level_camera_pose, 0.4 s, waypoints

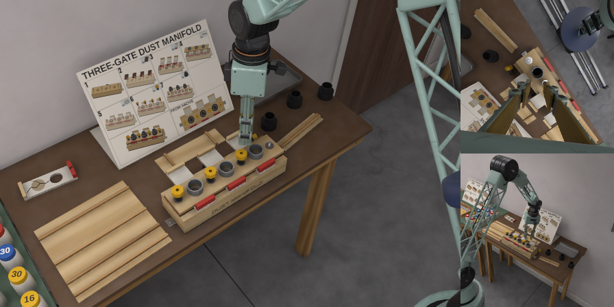R 55 948 868, -1 100 -9, -11 -9 -99, 37. Camera 1117, 1 77 64, 100 -1 0
R514737467499600491489491401037

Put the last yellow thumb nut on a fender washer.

R524760501493592461521463409037
